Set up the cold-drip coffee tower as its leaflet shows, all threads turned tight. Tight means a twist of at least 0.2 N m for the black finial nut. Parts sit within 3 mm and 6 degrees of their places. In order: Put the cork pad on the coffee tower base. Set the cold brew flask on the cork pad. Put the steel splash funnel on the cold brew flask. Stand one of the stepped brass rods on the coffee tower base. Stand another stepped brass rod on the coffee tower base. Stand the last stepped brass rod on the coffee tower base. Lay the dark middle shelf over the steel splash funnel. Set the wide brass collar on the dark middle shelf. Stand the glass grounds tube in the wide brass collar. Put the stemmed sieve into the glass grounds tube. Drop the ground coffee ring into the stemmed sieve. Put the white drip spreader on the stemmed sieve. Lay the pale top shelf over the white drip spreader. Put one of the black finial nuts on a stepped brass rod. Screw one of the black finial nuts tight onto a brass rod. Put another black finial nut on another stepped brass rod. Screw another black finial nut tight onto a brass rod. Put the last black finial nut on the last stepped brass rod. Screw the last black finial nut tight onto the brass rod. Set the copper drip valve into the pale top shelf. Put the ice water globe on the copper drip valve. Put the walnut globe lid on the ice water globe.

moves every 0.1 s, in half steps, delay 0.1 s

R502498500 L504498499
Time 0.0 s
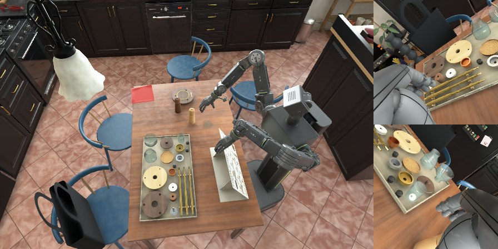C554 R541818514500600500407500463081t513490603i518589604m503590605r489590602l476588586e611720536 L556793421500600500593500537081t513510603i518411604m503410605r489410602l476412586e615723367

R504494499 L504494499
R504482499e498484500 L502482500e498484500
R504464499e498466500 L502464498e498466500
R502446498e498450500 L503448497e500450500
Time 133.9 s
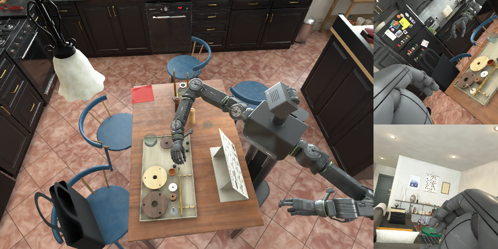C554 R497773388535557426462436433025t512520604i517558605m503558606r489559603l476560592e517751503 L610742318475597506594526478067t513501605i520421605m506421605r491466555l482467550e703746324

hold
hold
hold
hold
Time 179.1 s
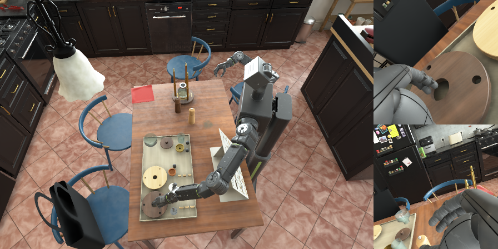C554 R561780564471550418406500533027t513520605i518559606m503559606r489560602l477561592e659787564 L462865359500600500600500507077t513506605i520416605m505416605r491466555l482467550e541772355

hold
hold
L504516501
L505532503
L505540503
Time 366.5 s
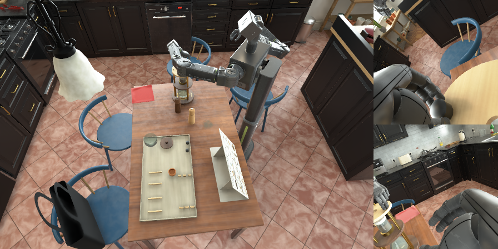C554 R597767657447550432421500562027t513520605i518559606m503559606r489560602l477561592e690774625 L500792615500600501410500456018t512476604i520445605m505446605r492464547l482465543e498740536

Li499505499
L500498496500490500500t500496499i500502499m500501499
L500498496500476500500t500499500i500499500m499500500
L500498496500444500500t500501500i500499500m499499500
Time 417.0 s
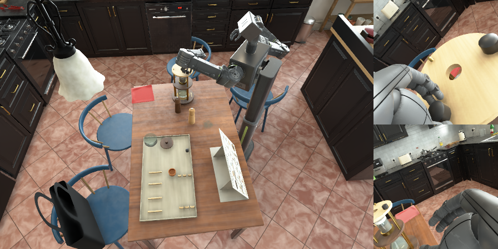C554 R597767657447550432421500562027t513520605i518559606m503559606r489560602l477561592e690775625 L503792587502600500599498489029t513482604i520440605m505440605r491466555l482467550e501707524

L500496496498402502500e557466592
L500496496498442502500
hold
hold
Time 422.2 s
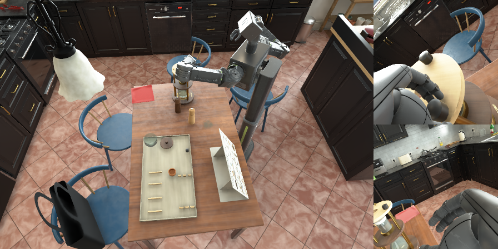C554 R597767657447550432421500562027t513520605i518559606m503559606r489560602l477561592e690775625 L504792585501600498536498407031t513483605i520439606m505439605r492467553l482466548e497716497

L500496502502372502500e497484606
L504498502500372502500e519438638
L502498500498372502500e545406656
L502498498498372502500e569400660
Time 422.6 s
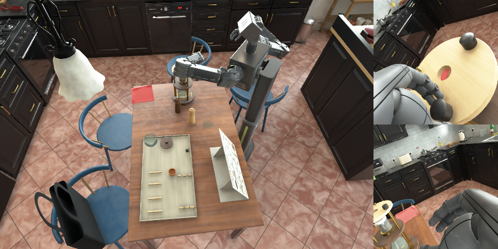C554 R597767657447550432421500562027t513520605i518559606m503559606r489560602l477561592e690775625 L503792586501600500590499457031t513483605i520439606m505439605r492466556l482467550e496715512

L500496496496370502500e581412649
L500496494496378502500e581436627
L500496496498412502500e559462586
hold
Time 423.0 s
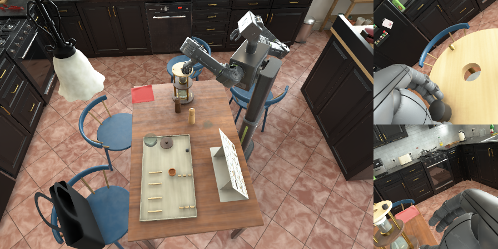C554 R598767657447550432421500562027t513520605i518559606m503559606r489560602l477561592e690775625 L503792586501600500595499531031t513483605i520439606m505439605r492466556l482467550e509700537

hold
hold
hold
L502498496t500495499i500505499m500503500
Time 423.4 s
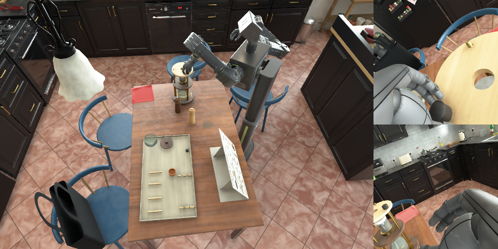C554 R597767657447550432421500562027t513520605i518559606m503559606r489560602l477561592e690775625 L503791586500600500587500550031t513483605i520439606m505439605r492466556l482467550e513698542

L502498496500502500500t500493499i500507499m500505500
L502498496500508500500t500494500i500506500
L500500496500518500500t500497500i500501500m500501500
L500500496500554500500t501486496i499505498m500505498r500500498l500500499
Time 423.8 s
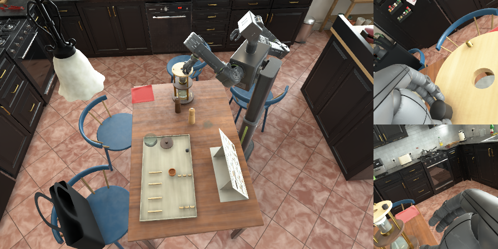C554 R598767657446550432421500562027t513520605i518559606m503559606r489560602l477561592e690775625 L503791586500600500588500548022t513478604i520444605m505443605r492466556l482467550e513698542

L500500496500590500500t502482494i499507497m500506497l500500498e480494442
L500500494500618500500t501487496i499505499m500505498r500500497e463504410
L502498494500628500500t500487496i499506499m500505498l500500498e441536378
L502498494502632500500t499485495i499508498m500507498r499500498l501500498e429570348
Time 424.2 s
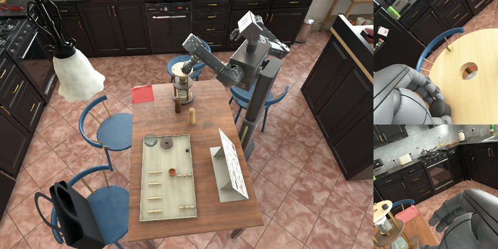C554 R598767657446550432421500562027t513520605i518559606m503559606r489560602l477561592e690775625 L503791586500600499600500506018t514475604i520445605m505444604r492466554l482467548e510697534

L502498496502632498500t499483494i499509497m500508497r499500498e433600334
L500498496502630500500t499482493i499509497r500500498l500500498e449614332
L500498496502630500500t500478492i498512496m499511496r500500498l500500498e473598356
L498498494504624500500t500480493i498511497r500500498e493568394
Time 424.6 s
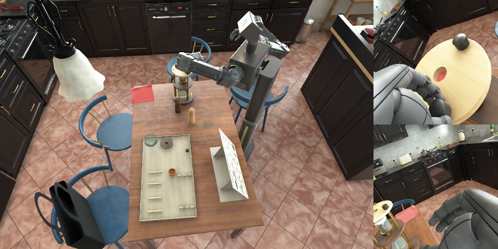C554 R597767657447550432421500562027t513520605i518559606m503559606r489560602l477561592e690775625 L504791586501600498575498434017t514475604i520445605m506444604r492466551l483467546e498711508

L498498494504620500500e504530432
L498498496504612500500t500483494i499510497m500509497r500499498l500499499e504516466
L496498500504606500500t499485495i499509497m500508497l500499499e494546480
L496498500504604500500t499487496i499508498m500507498r500499498l500499499
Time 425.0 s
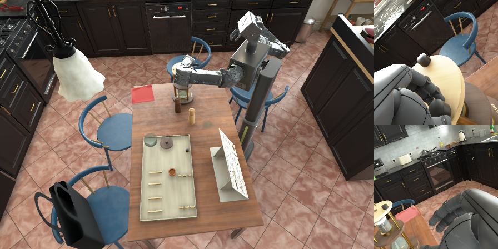C554 R598767657446550432421500562027t513520605i518559606m503559606r489560602l477561592e690775625 L504792585500600498511498401017t514475604i519445605m505445605r492466549l482467544e497719494

L498498498504612498500t498488496i499507498l500499499
L500498496502622496500t498488496m500506498r500499499
L502498498502630496500t498489497i500506498
L502498500502632496500t499490497e487530586
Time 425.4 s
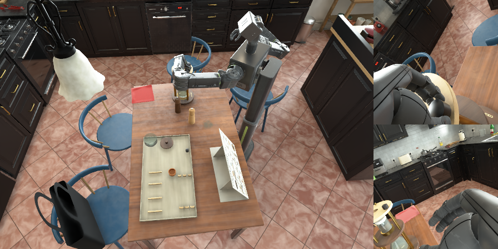C554 R597767657447550432421500562027t513520605i518559606m503559606r489560602l477561592e690775625 L503792585498600499448498414018t513475604i520445605m505444605r492465548l482465543e495730496

L502498500502632496500t499489497e491506608
L502498500500622498500t500488497i499505499e499478612
L504496498500584498500e503474584
hold
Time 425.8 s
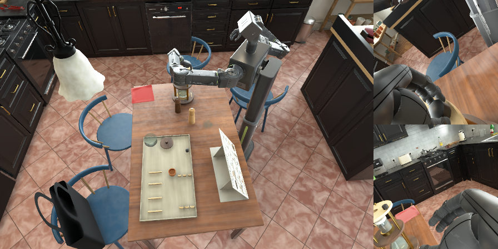C554 R597767657447550432421500562027t513520605i518559606m503559606r489560602l477561592e690774625 L503792586500600500403500475018t512476604i520446605m505445605r492465547l482465543e493733512

hold
L500498496
Lt500490497m500505498
L500498498500498500500t500494498i499503499m500503499
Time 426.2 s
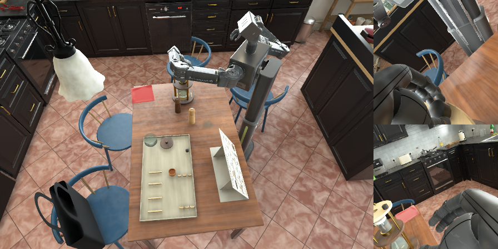C554 R597767657447550432421500562027t513520605i518559606m503559606r489560602l477561592e690775625 L503791586500600500400500493018t512476604i520446605m505444605r492464547l482465543e494731517

L502498498500484500500t500498500i500501500m500501500
L502498498500462500500t500501500i500499500m500499500
L500498496500428500500t500501500i500498500e500490442
L500498496500400500500t500501500i500498500m500498500
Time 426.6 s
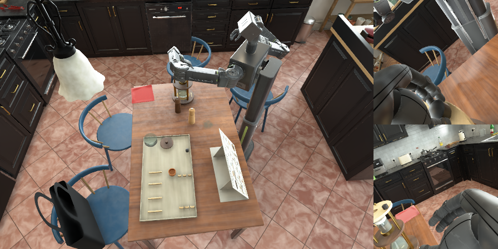C554 R597767657447550432421500562027t513520605i518559606m503559606r489560602l477561592e690775625 L503791586500600500401500484020t512477605i520445605m505444605r492465547l482465543e494731515

L500498494502382500500t500502500i500497500m500498500e509470410
L502498496502374500500t500503500i500496500m500496500
L502498496502372500500
L502498498502376500500m500498500
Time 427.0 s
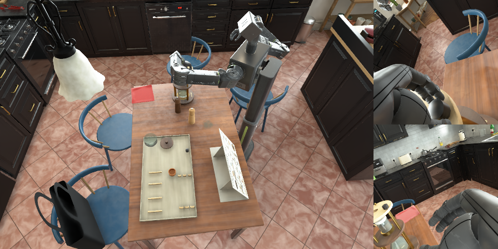C554 R597767657447550432421500562027t513520605i518559606m503559606r489560602l477561592e690775625 L503792586499600499431499428025t512479605i520442605m505441605r492464547l482465543e495726501

L504496500504392500500t501502500m500501500r500500501l500500501e528404498
L504496498504410500500e526414514
L506498498502422498500r500500501e514458508
L506500496500414498500r500501504l500500502
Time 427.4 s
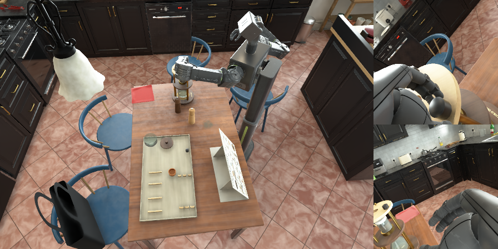C554 R597767657447550432421500562027t513520605i518559606m503559606r489560602l477561592e690775625 L503792586499600499491499400029t513481605i520440605m505440605r492465548l482465544e499711498

L502498498502396500500l501502504
L498496500504380504500
L496494502504372504500r500500502e484520564
L498496500502370504500r500500502l500500501
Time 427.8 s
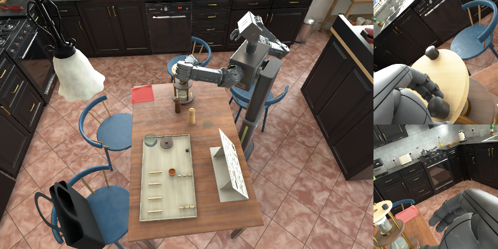C554 R597767657447550432421500562027t513520605i518559606m503559606r489560602l477561592e690775626 L503792585501600498547498412030t513482605i520439605m505439605r492466552l482467547e498714499

L500498500500372502500l500500501e509468622
L502500500498372502500r500500502l500500502e533434644
L502498498498372502500m500499500e561410658
L500496498498370504500e577414652
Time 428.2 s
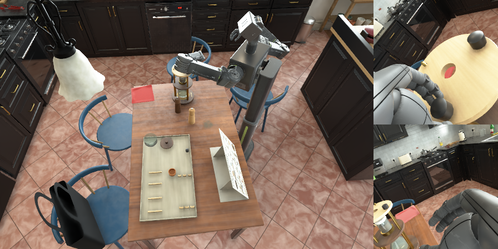C554 R597767657447550432421500562027t513520605i518559606m503559606r489560602l477561592e690775626 L503792586502600500595499469030t513482605i520440605m505440605r492466554l482467549e499711517

L500496496498372502500r500501501e577440632
L502496496498402502500e559466592
L502496496498444500500
L502498496498478500500
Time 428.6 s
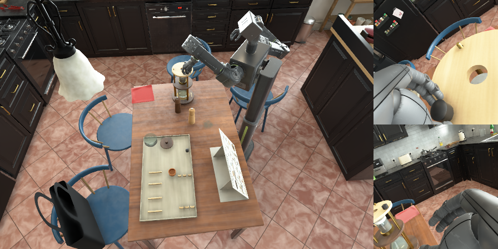C554 R598767657446550432421500562027t513520605i518559606m503559606r489560602l477561592e690775625 L503791586500600501591500541030t513482605i520440605m505439605r492466555l482467550e511699539

hold
hold
Lt500499500m500501500
L500500498500502500500t500495500i500504500m500505500
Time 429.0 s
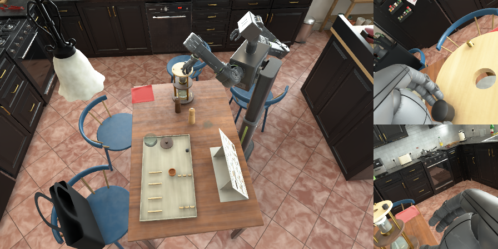C554 R597767657447550432421500562027t513520605i518559606m503559606r489560602l477561592e690775625 L503791586500600500587500549030t513482605i520440605m505439605r492467556l482467550e512698541

L500500498500508500500
L500500496500520500500t500495500i500505500m500505500
L500498496500554500500t500496499i500501500m500501499
L500498496500590500500t501486495i499505498m500506497r500500498l500500499e482490444
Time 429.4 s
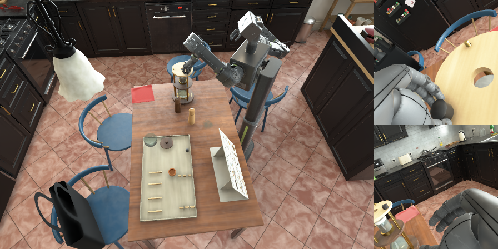C554 R598767657446550432421500562027t513520605i518559606m503559606r489560602l477561592e690775625 L503791586500600500589500545022t513478605i520443605m505444605r492467556l482467550e512698541

L500498496500616500500t502476491i498510496m500509495l500500498e465502412
L502500496500628498500t501475490i498512496m500511495r500500497e441536378
L504498496502630498500t501473489i498514496m500512495l501500498e429572348
L502498496502632498500t501473488i498515495m500513495r500500498l501499498e433600332
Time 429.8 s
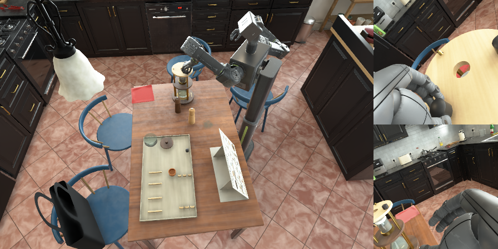C554 R598767657446550432421500562027t513520605i518559606m503559606r489560602l477561592e690775625 L503792586500600499599500486018t514475604i520444605m505445604r492467554l482467548e507699528

L500498496504630500500t501474489r500500498e453608338
L500498496504630502500t501476490i498513496m500511495r500500498l500500498e477592360
L500500494504624500500t500480492i498511497m500510496r500500498l500500498e493568394
L500500496502620500500t499484494i499508498m500507497r500500498e502534434
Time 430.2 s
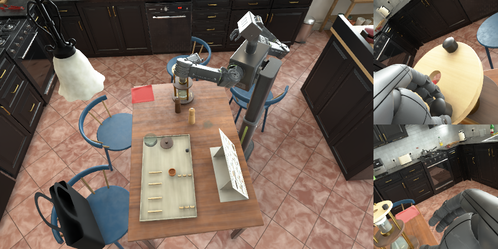C554 R597767657447550432421500562027t513520605i518559606m503559606r489560602l477561592e690775625 L503792586500600498560498420017t514475604i520444605m505445604r492467551l483466546e497715502

L498498498502612500500t499486495m500506498r500500498l500500498e502520466
L496498500504606500500t499488496i499507498l500499498e494546480
L496498500504604498500r499499499
L498498498504612496500
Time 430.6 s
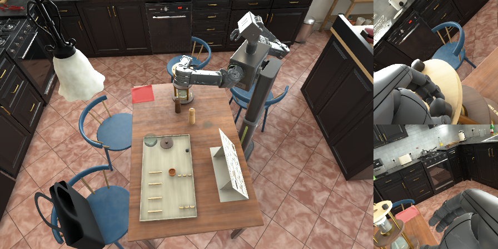C554 R598767657446550432421500562027t513520605i518559606m503559606r489560602l477561592e690775626 L503792586499600498496498400018t513475604i520444605m505445604r492467549l482466544e497721494

L500498498502622496500t500485495i499508498m500507498r499499499
L502498498502628496500t500483494i498510497m500509497r500499499l500499500
L504498498502632498500t500481493i498511497e487530586
L504498498502632498500t501479493i498513497m500512496r500499499e491504608
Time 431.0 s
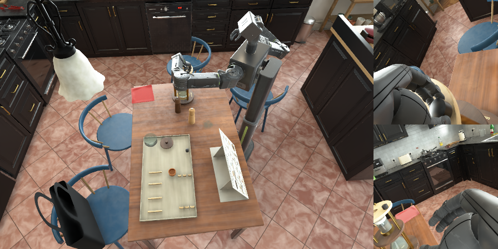C554 R597767657447550432421500562027t513520605i518559606m503559606r489560602l477561592e690774625 L503792586499600499433498426018t513475604i520444605m505445604r491466548l482465543e494733499

L504498498500622498500t501480493r500499499e499478612
L502498498500582498500e503474584
Lt501482494i498509497m500509497
L500498496500512500500t500486496i499507498m500507498r500499500
